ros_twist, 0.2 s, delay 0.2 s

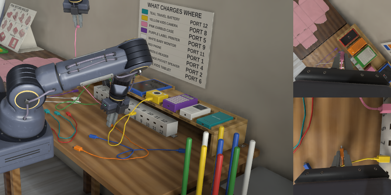R 478 -64 15, -2 26 -97, 100 8 0, 11. L 580 351 342, 27 26 -93, 70 -71 0, 13. Base. Camera -403 -1260 696, 62 70 -35, 76 -65 5

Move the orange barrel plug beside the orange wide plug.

right_twist: {linear: {x: -0.158, y: 0.035, z: 0.058}, angular: {x: 0.00, y: 0.00, z: -0.02}}
right_gripper: {position: 0.000}
left_twist: {linear: {x: 0.000, y: 0.000, z: 0.000}, angular: {x: 0.00, y: 0.00, z: 0.00}}
left_gripper: {position: 0.000}
cmd_vel: {linear: {x: 0.000, y: 0.000}, angular: {z: 0.00}}
